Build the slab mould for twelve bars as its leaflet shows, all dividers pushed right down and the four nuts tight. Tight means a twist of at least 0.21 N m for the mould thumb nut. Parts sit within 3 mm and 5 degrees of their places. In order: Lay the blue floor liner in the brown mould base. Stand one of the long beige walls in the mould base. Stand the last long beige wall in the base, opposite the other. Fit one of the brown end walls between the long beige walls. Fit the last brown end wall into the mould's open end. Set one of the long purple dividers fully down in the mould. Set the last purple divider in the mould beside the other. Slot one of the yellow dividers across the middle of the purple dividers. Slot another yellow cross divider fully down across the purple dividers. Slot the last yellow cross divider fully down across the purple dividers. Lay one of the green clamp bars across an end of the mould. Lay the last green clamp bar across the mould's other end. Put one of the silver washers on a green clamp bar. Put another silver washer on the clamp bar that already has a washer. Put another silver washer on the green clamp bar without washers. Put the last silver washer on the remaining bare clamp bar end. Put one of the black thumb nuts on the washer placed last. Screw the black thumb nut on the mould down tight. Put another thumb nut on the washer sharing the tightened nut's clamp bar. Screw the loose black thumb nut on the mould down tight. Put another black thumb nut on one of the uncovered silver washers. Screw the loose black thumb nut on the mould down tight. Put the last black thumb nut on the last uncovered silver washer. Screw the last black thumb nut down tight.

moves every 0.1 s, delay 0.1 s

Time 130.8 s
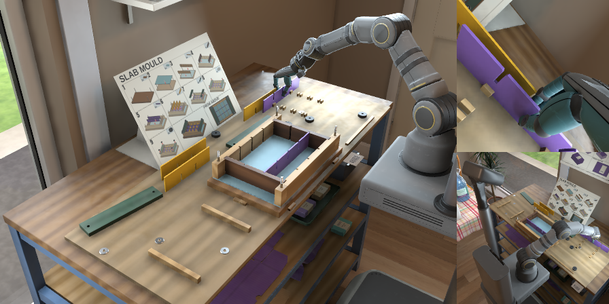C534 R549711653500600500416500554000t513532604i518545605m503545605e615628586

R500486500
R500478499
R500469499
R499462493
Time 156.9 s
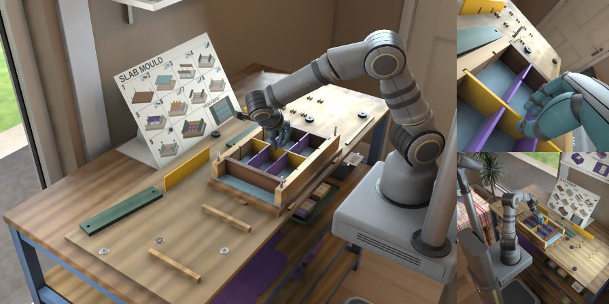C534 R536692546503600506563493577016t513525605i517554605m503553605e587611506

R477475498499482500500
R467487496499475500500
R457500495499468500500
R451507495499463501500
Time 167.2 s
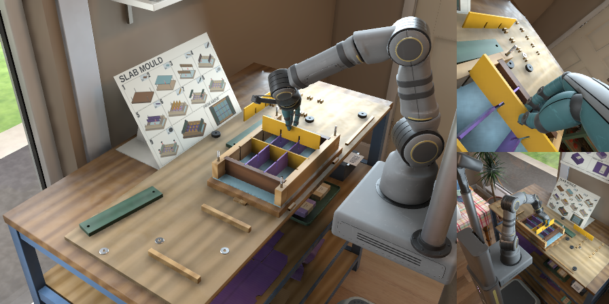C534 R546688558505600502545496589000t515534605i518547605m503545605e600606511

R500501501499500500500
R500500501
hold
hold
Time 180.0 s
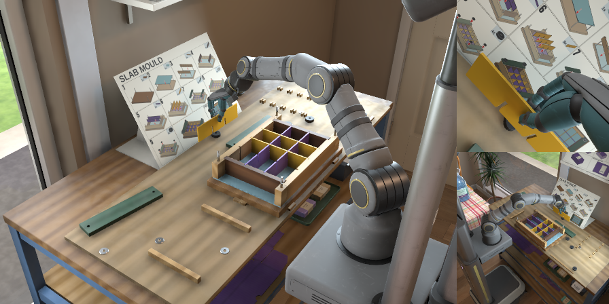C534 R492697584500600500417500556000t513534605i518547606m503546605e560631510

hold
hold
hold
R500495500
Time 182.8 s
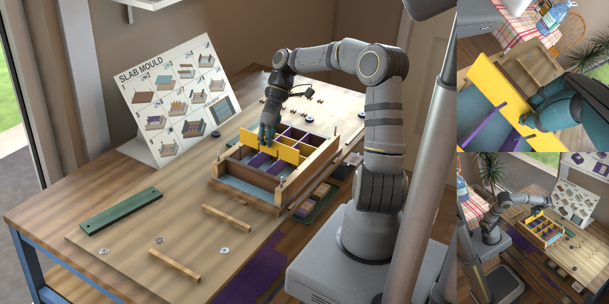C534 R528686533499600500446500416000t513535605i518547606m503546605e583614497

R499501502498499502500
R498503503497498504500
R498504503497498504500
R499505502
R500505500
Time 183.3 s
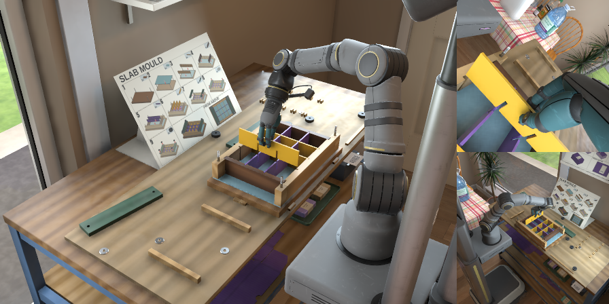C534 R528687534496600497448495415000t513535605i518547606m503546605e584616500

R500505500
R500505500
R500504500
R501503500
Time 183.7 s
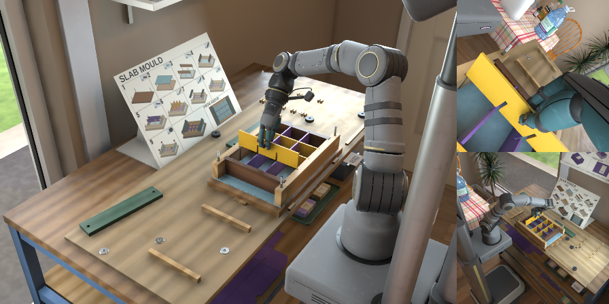C534 R528688534496600497448495415000t513535605i518547606m503546605e584616500

R501502499
R501502500
R500502500499500499500
R499503501
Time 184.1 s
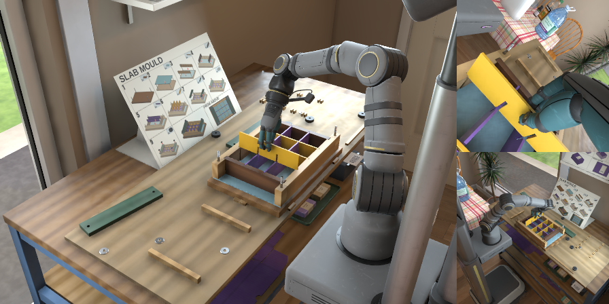C534 R528689534496600497448495415000t513535605i518547606m503546605e584617500

R499503501499500498500
R499503500
hold
hold
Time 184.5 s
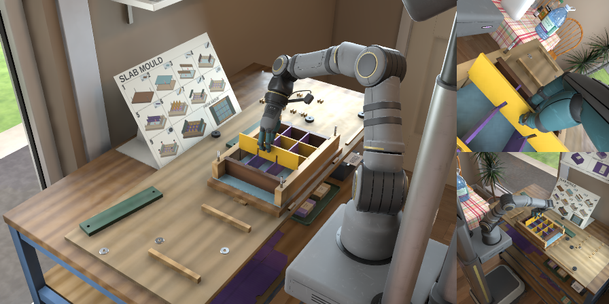C534 R528690534497600496448495415000t513535605i518547606m503546605e584617501

hold
R500503501
R499507501500500499500
R499510500
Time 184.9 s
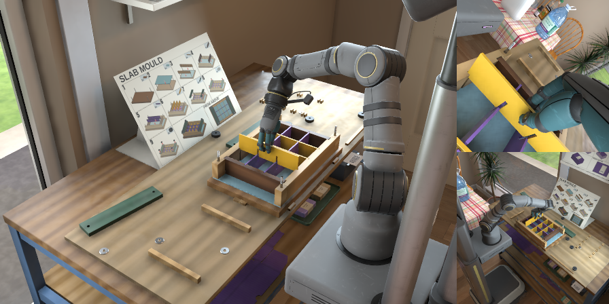C534 R528691534497600496448495415000t513535605i518547606m503546605e584617501

R500511500
R500510500
R500510500
R500511500
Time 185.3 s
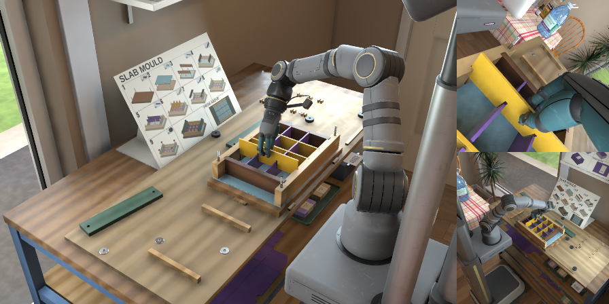C534 R528695534498600496448496415000t513535605i518547606m503546605e584619503

R500513500
R500514501
R500513501
R500510500
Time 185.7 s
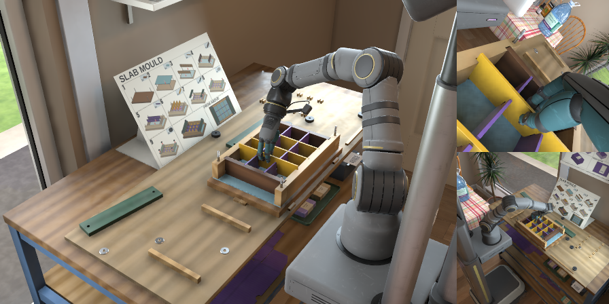C534 R528699534498600496448496415000t513535605i518547606m503546605e584620504

R500507500
R500504500
hold
hold
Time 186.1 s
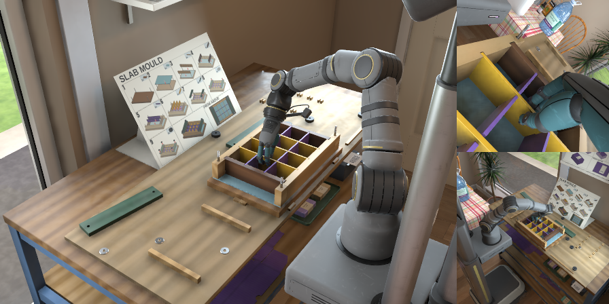C534 R528701534498600496448496415002t513533605i518548606m503547605e583621506

Rt501507498i500496499m500497499
Rt500502499i500499499m500499499
Rt500499500i500501500m500501500
Rt500499500i500501500m500502500
Rt500498500i500502500m500502500
Rt500498500i500503500m500503500
Rt500493500i500506500m500505500
Rt500488500i500510500m500510500
Rt500484500i500514500m500515500
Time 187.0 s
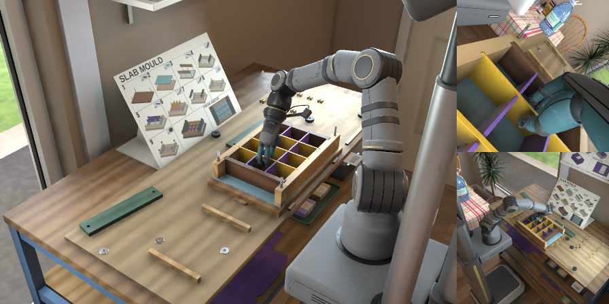C534 R528702534498600496448496415014t513527605i518554606m503553605e584621506

Rt500482499i499516499m500516500
Rt500483500i499517500m500517500
Ri500510500m500511500
Rt500493500i500505500
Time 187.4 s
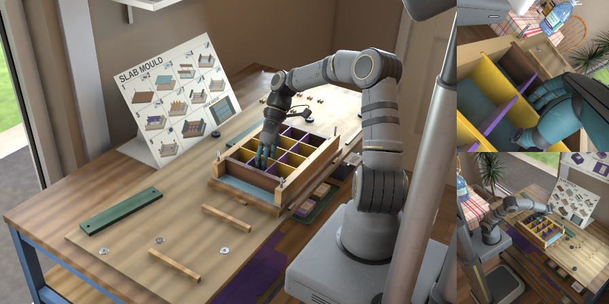C534 R528702534498600496448496415052t513508605i518573606m503572605e584621506

hold
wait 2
R500499500
R500495500
R500489500
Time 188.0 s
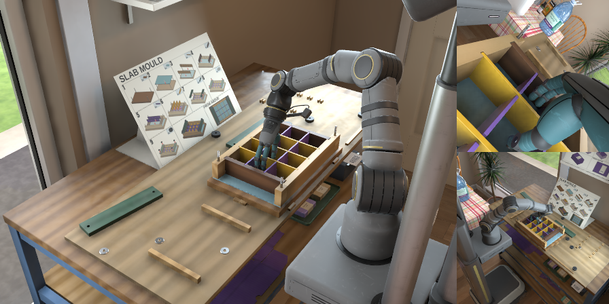C534 R528701534498600496448496415056t513505605i518574605m503574605e584621505

R499478501
R499468502500501500500
R498462505500504500500
R498463511500509500500
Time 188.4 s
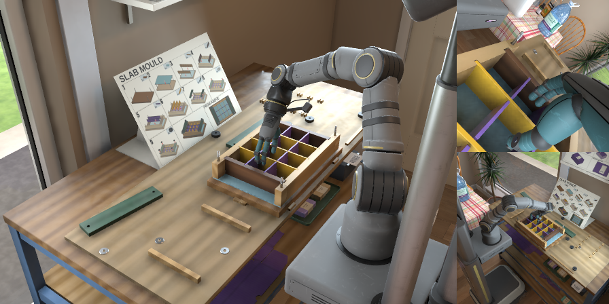C534 R528694534498600496448496415056t513505605i518574605m503574605e583618502

R496472521500518500500
R495483530500526500500
R493493538500533499500
R492500544501537499500
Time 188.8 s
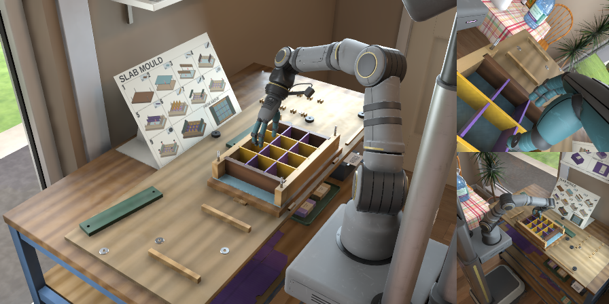C534 R527685541498600497431496428056t513505605i518574605m503574605e584617501

R492503547501540499500
R492505548501541499500
R492505548501541499500
R491505548501541499500
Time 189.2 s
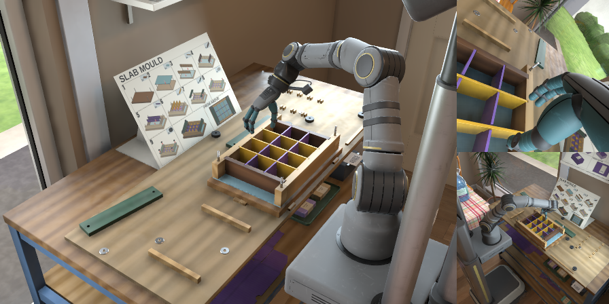C534 R524686556498600498406498466056t513505605i518574605m503574605e583619503

R491506548502542499500
R491506548502542499500
R491506548501542499500
R491506548501541499500
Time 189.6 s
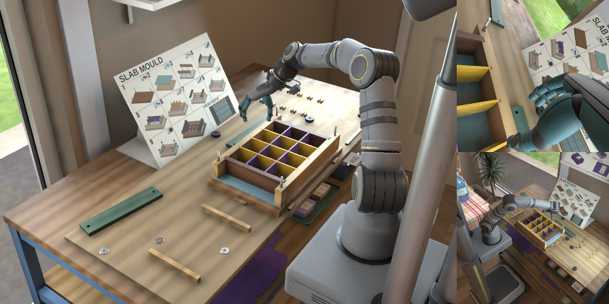C534 R521688572499600499401499513056t513505605i518574605m503574605e580620505

R492509544501538499500
R492514538501533499500
R494523529501525499500
R496531521501517499500
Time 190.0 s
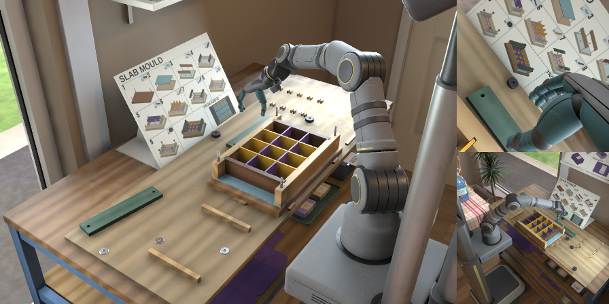C534 R519691587500600499415501553056t513505605i518574605m503574605e573624508

R498537511501510500500
R499537505
R500531501
R500522500
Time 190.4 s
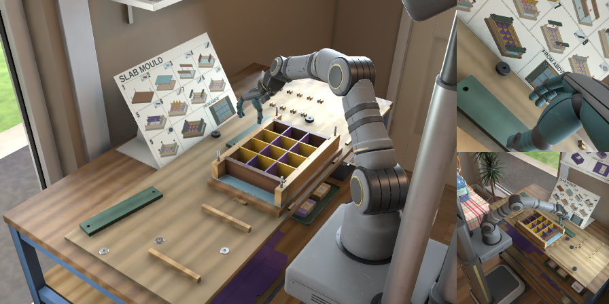C534 R518702591500600500422500563056t513505605i518574605m503574605e571628511

R500512500
hold
hold
hold
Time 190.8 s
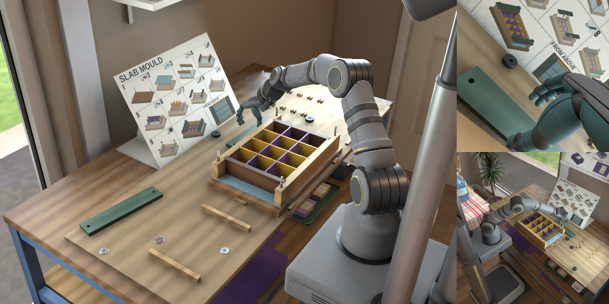C534 R518707591500600500422500563056t513505605i518574605m503574605e571629512

R500501500
R500503500
R500507499
R500510499
R500512499
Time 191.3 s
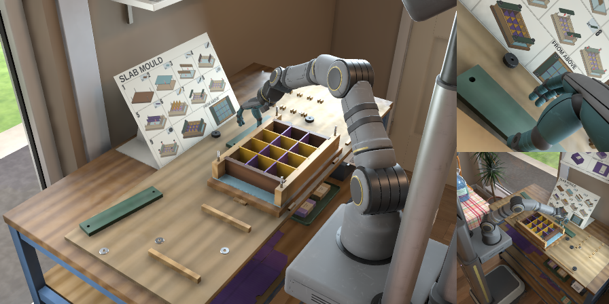C534 R518708591500600500422500563056t513505605i518574605m503574605e571629512

R500513500
R500512500
R500510500
R500506500
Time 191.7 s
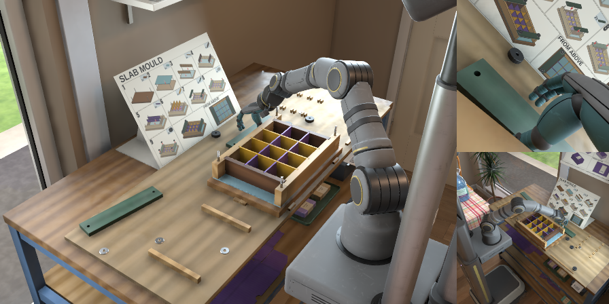C534 R518713591500600500422500563056t513505605i518574605m503574605e571631514

hold
hold
hold
Rt500502500i500497500m500497500
Rt500504500i500495500m500495500
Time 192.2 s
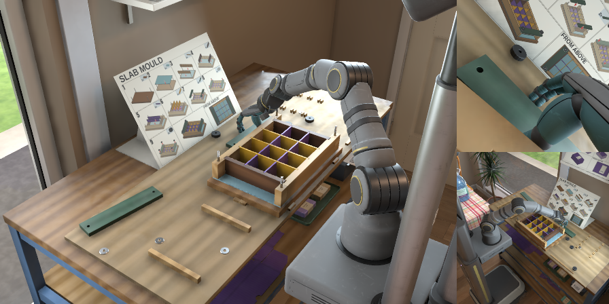C534 R518714591500600500422500563055t513505605i518573605m503573605e572631514

Ri500495500
Rt500504500i500495500m500495500
Rt500504500i500495500m500495500
Ri500495500m500495500
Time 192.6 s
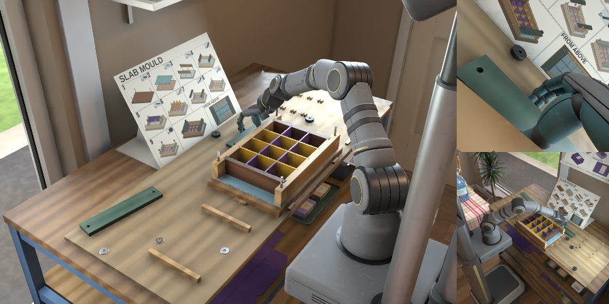C534 R518714591500600500422500563046t513509605i518568605m503568605e572631514

Rt500501500i500499500m501500500
Rt500506500i500498500m500499500
Rt500510499i500495499m500498499
Rt500512499i500494499m500497499
Rt500512498i500492499m500495499
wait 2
Rt501511499i500494499
hold
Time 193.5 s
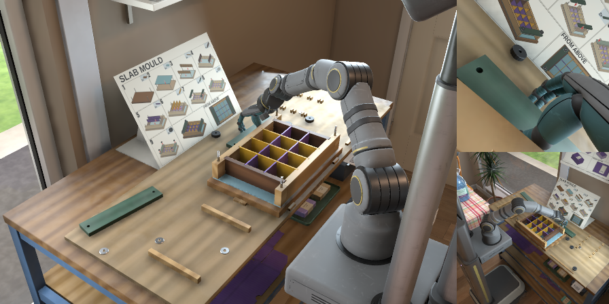C534 R518714591500600500422500563044t513510604i518566605m503567605e572631514

hold
Rt500512499
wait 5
R500497500
R500495500
R500491500
R500487500
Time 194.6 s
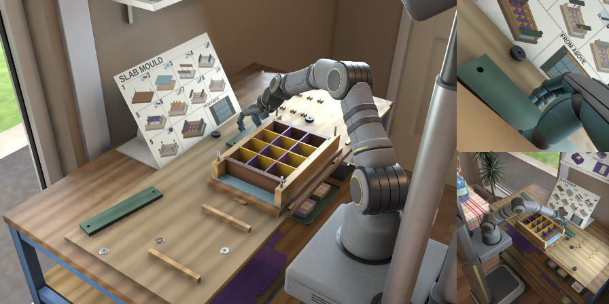C534 R518713591500600500422500563044t513510604i518566605m503567605e572631514

R500477500
R500467500
R500456500
R500449500
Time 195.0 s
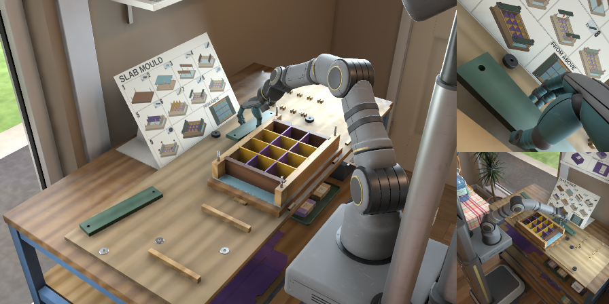C534 R518703591500600500422500563044t513510604i518566605m503567605e571627511

R500446500500501500500
R502448499500503499500
R507456498500508500500
R513466496500515500500
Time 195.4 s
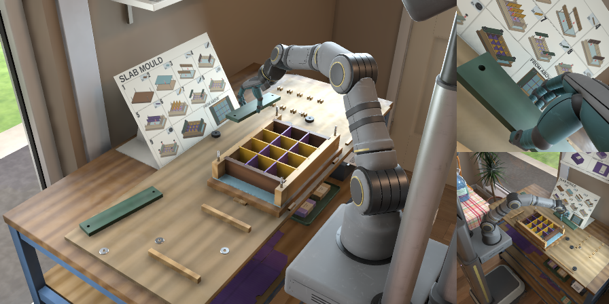C534 R519686590500600500424500565044t513511604i518566605m503567605e571622505

R520479494500524500500
R526490492500531500500
R530497491500536500500
R533501490500538500500
